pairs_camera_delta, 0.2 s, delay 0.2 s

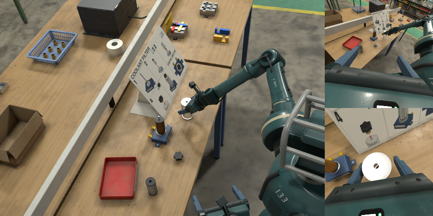R 114 -9 1762, -51 21 84, 56 -66 50, 81. L 154 255 1035, -18 -35 92, 97 -22 11, 110. Base. Camera 1390, -9 -66 -75

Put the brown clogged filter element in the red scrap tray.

R: position x=+25 y=-13 z=-46 | L: position x=+0 y=+0 z=+0
